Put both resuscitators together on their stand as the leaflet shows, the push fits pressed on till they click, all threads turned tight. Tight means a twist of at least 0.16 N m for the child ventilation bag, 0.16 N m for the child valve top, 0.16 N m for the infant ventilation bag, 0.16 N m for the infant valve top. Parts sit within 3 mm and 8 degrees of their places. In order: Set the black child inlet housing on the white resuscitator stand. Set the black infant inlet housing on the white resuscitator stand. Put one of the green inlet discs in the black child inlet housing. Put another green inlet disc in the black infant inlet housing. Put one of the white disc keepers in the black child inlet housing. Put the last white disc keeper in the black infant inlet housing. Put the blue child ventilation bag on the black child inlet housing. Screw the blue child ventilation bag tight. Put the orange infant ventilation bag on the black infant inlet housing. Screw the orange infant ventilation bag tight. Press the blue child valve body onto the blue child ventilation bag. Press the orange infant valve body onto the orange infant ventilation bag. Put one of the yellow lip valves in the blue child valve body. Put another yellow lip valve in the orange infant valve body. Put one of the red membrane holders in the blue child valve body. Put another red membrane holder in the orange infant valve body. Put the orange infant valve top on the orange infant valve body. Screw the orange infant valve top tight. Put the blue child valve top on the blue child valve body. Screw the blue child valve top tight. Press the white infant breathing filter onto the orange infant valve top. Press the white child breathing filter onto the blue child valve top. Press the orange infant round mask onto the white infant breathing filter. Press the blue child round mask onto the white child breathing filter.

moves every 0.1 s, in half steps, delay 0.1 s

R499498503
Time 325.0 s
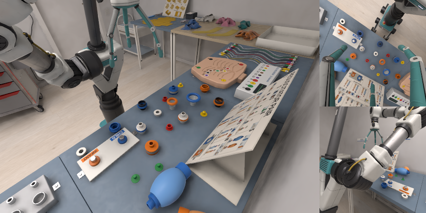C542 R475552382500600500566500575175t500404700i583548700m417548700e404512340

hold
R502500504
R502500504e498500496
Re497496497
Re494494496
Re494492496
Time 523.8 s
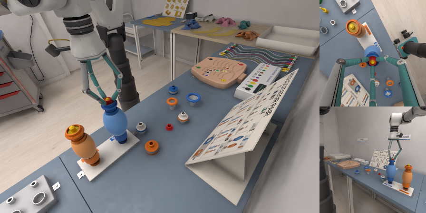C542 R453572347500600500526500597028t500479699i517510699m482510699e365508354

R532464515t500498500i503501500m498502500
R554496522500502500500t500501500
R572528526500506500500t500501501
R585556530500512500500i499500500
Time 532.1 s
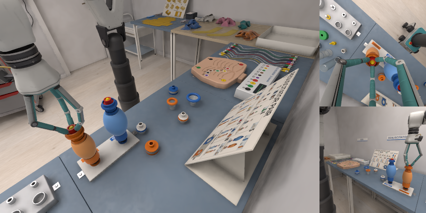C542 R430579323500600500557500582019t500483699i513507699m486507699e350503361

Rt500506498i492495497m508495497
R502498504t500501500i498499500m501499500
Rt500499500i500501500m499500500
Rt500498500i501501500m499500500
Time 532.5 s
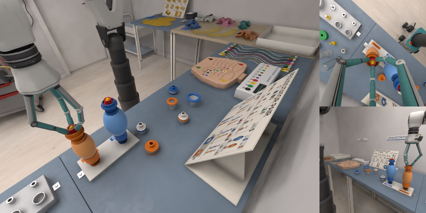C542 R430579323500600500557500582020t500483699i514507700m485508699e350502361

Rt500498500i502501500m498501500
R499496503t500501500i500499500m501500500
R499476503t500496500i504502500m496502500
R502456504499498498500t500492500i511506500m491505500
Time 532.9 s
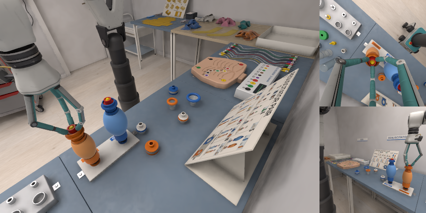C542 R430579323500600500557500582023t500481699i515508699m484509699e350503361

R518448509499484498500i509506500m493504500
R539458514500468500500t500498501i503502500m499501500
R568490519500440500500t500496501i503502500m497502500
R590518521500418500500t500490500i507505500m492505500
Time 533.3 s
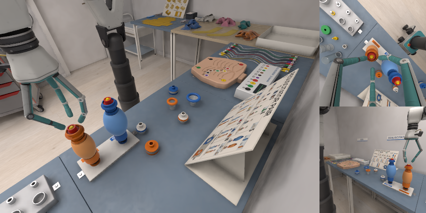C542 R434572324500600500547500588039t500474699i523513699m478512699e351502360

R600542523500396500500t500486500i512507500m487508500
R600550525500384500500m491506500
R596554525498378501500
R591556523498376501500
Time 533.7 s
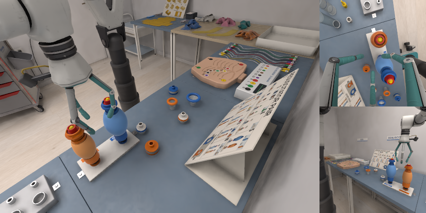C542 R450579328500600500489500599066t500460700i534520699m466520699e364510355

R586556523499374498500
R582558523499374498500
R581560522499374498500
R581566522499374498500e571526493
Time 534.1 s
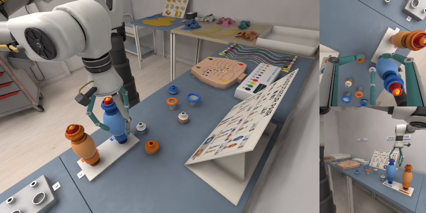C542 R465589331500600500425500567067t500460700i535520699m465520699e377516352

R580572520500374500500
R578582521500376500500
R570590518499386498500
R557594516499400498500
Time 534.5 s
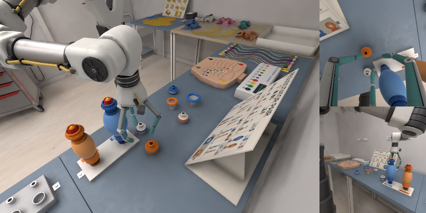C542 R479603334499600501400499500067t500460700i535520699m465520699e391521351

R537584510499428498500
R520566508499454498500
R507540505499476498500
R500518504
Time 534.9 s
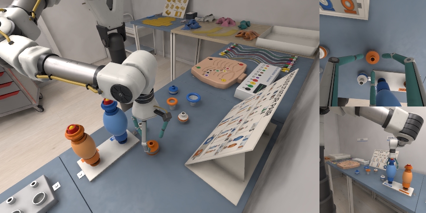C542 R485617336499600500408500460067t500460700i535520699m465520699e399527353

hold
hold
hold
R499520503t500502500i498499500m502499500
R499540503t500505499i494497499m505497499
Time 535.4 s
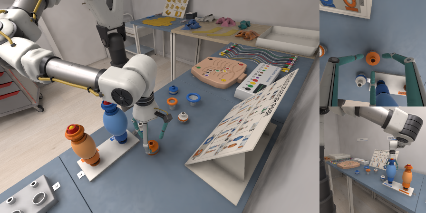C542 R485618336500600500410500457067t500460700i535520699m465520699e399528353

R499550503t500502500i498499500m502499500
R501542502t500505500i496498500m504498500
R501526502i496498501m503498501
Rt500505500m504498500
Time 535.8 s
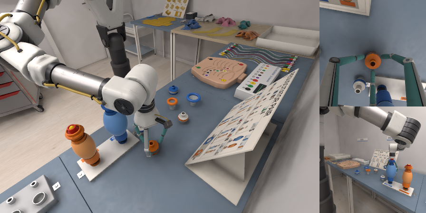C542 R485625336500600500410500457060t500464699i531518699m469518699e400531355

R499502503t500505500i496498500m504497500
Rt500505500i495497500m504497500
Rt500499500i499499500m500499500
Rt500506499i492495498m508495498
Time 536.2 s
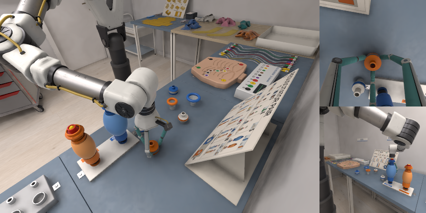C542 R485627336500600500410500457050t500469700i527516700m472516700e401532355

Rt500513497i484491495m516491496
R499494503t500518495i478488493m522488493
R499472503498496501500
R498446501498488501500i479487493
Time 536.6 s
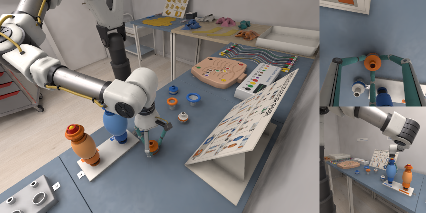C542 R485627336500600500410500457047t500471699i525515699m473515699e401532355

R496414497500476500500t500515496
R493392490500462500500
R485378480500448500500
R475372468500436500500
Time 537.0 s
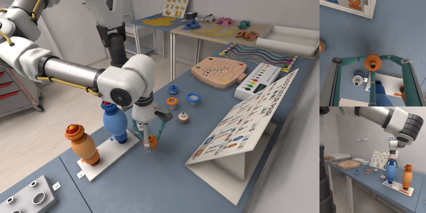C542 R484616335500600500415500447047t500471699i525516699m473516699e398527353

R464378456500428500500
R452386446500422500500
R440398436501416502500
R430406430501414502500
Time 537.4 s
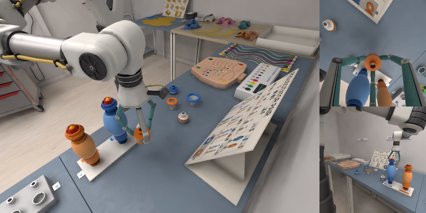C542 R479595328500600499443500418047t500471699i525515699m473516699e392517350

R417416435501412502500
R405422446500412500500
R391432466500414500500
R383440490500416500500
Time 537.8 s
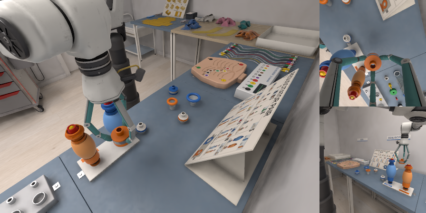C542 R466581316500600500490500401047t500471699i525515699m473516699e383509350

R379448517500422500500
R381454536500428500500
R390464548501440502500
R402476550501452502500
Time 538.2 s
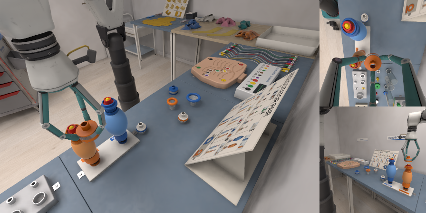C542 R446572316501600500536499407047t500471699i525515699m473516699e364503354

R429496541501468502500
R454512528501480502500
R477516516
hold
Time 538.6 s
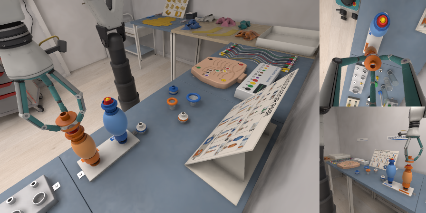C542 R432570322500600499556499417047t500471699i525515699m473516699e351499360

Ri480486493m522488493
hold
R499498503500500500500
hold
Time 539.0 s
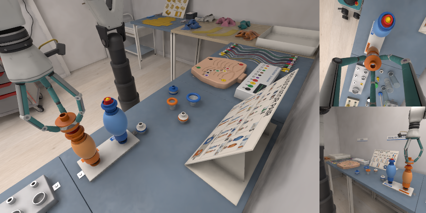C542 R431572323500600500557500418047t500471699i526515699m474516699e350499361

R500500504
R500504504
R500508504
R501510502t500515497i478488493
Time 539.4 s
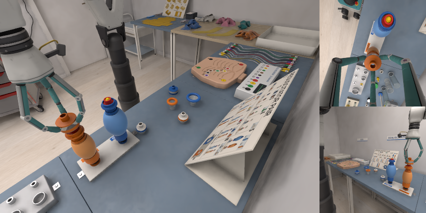C542 R431573323500600500557500418047t500471699i526515699m474516699e350499361

R501512502
R502512504
R500512504
R500510504
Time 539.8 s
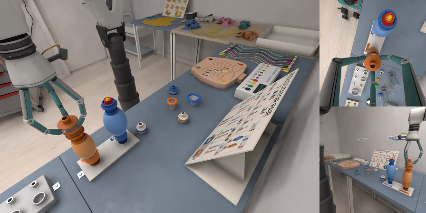C542 R431575323500600500557500418047t500471699i526515699m474516699e350499361

R499510503
R499510503
R499508503
R499496503
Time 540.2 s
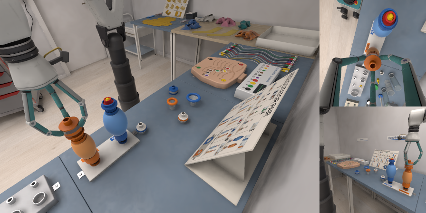C542 R431577323500600500557500418047t500471699i526515699m474516699e350499361

hold
hold
hold
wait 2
R499498503500544500500t500515496i479489493m520488494
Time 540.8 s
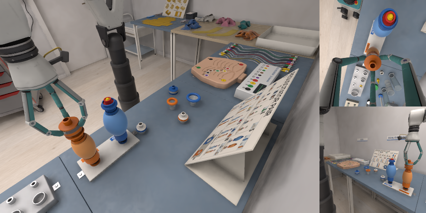C542 R431577323500600500557500418047t500470699i526515699m474516699e350499361

R499498503500588500500t500514497i481489494m518489495
R499498503500622500500t500513497i481490495m517489495
R500498504500632500500t500512497i482491495m516490495
R500498504498634501500
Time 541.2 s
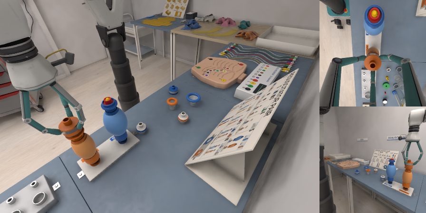C542 R431577323500600500522500402047t500470699i526515699m474516699e350500361

R500498504498636501500
R501498502500636500500i483491495
R499498503500636500500t500511498m515490496
R499498503500636500500
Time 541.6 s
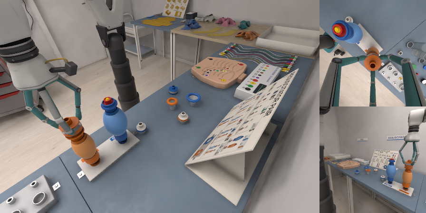C542 R431577323500600500446500416047t500470699i526515699m474516699e350500361

R500498504500636500500
R502498504500636500500
R500498504500636500500
R500498504498636501500
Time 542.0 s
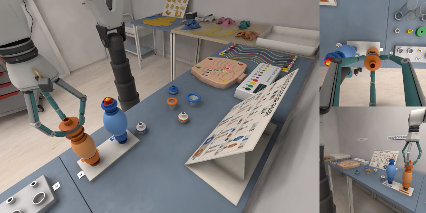C542 R431577323500600500402500479047t500470699i526514699m474515699e350500361

R500498504498636501500e498496501
R502498504500638500500i483492496m515491496
R501498502500638500500
R499498503500636500500
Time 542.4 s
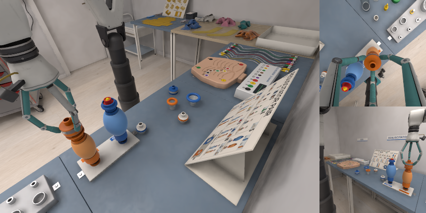C542 R431577323500600500417500555047t500470699i526515699m474515699e350500361

R500498504500636500500
R500498504500636500500
R502498504500636500500
R501498502500636500500
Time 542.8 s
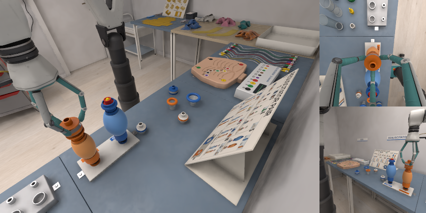C542 R431577323500600500482500598047t500470699i526515699m474515699e350500361

R502498504500636500500
R500498504500636500500
R500498504500636500500e497492499
R501498502500636500500
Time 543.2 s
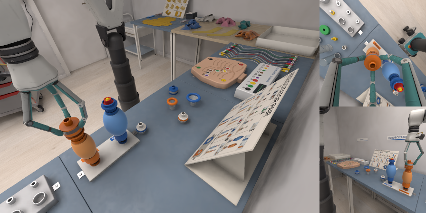C542 R431577323500600500557500582047t500470699i526515699m474515699e350501361

R501498502500638500500
R499498503500638500500
R499498503500630500500t500509498i487494497m511493497
R499498503500592500500t500503499i496498499m504498499
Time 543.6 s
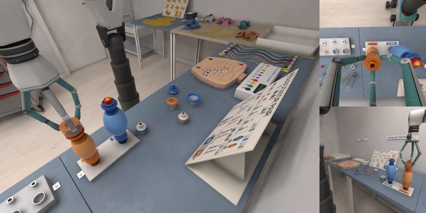C542 R431577323500600500599500516047t500470699i526515699m474515699e350500361

R499498503500544500500t500499500i501500500m499500500
R499498503500474500500t500499500i501501500m499500500
R500498504500416500500t500498500i501501500m498500500
R502498504500378500500t500498500i502501500m498501500
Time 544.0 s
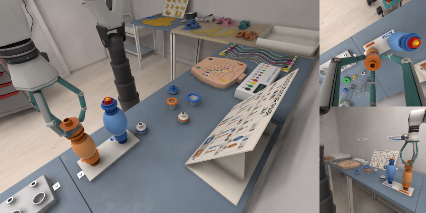C542 R431577323500600500598500483051t500468699i528516700m472516699e350500361

R502498504500364500500t500496500i503501500m497502500
R501498502500360500500i503501500
R499498503500360500500
R500496504500360500500i501501500
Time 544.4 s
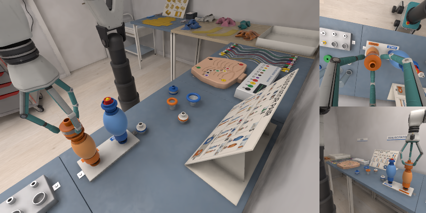C542 R431577323500600500585500553057t500465699i530517700m469517699e350500361

R500496504498360501500
R502496504497360499500
R502496504499360498500
R499496503500360500500
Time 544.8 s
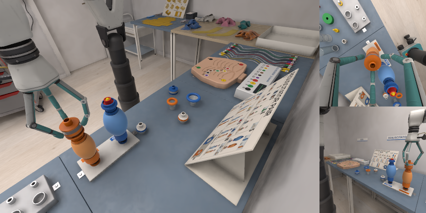C542 R431577323500600500519500598059t500464699i531518700m469518699e350501361

R499498503500358500500e498496501
R499498503500358500500
R500498504500358500500
R500496504500360500500
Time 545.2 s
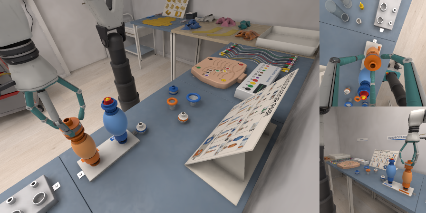C542 R431577323500600500440500580059t500464699i531518700m469518699e350500361

R500498504500360500500
R502498504500360500500
R501498502500360500500
R499496503500360500500
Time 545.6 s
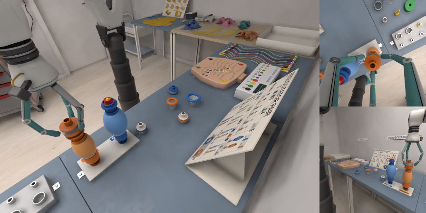C542 R431577323500600500401500511059t500464699i531518700m469518699e350500361

R499496503500358500500
R500496504499358498500
R502498504499358498500e496490500
R502498504500360500500
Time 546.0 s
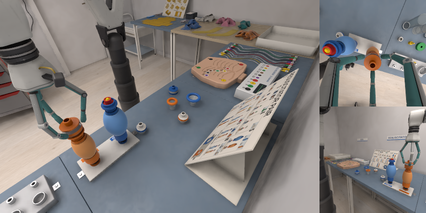C542 R431577323500600500424500435059t500464699i531518700m469518699e350501361

R499496503500360500500
R499496503500360500500
R499496503500360500500t500502501i498499500m502499501
R500498504500360500500t500504501i496497500m504498501
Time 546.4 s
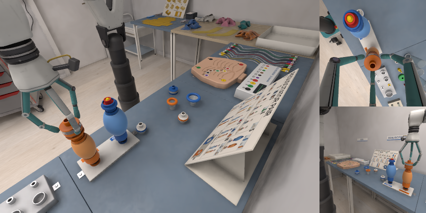C542 R431577323500600500496500400059t500464699i531518700m469518699e350499361

R500498504500366500500t500505500m504498500
R500498504500404500500t500506500i496497500m505497500
Rt500501500i499500500m501500500
Rt500505499i494496499m507497499
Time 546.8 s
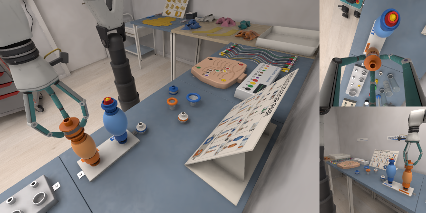C542 R431577323500600500566500425051t500469700i528516700m472516700e350500361

Rt500509497i488492496m513493496
Rt500513497i483489495m518490495
Rt500512497
R501496502500524500500m517491495
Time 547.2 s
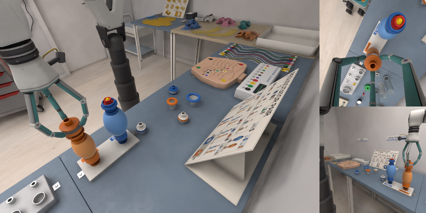C542 R431577323500600500571500430048t500470699i527515699m473515699e350500361

R501496502500568500500
R501496502500606500500i484491495
R500496504498630501500
R500496504498638501500t500512497i483493496m515490496
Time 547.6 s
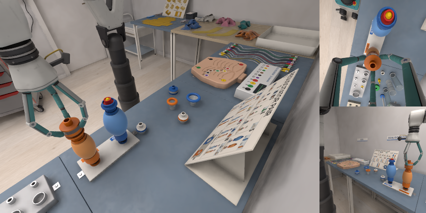C542 R431577323500600500547500412048t500470699i527514699m474516699e350500361

R500496504500640500500
R499496503500640500500
R499496503500640500500
R499496503500640500500
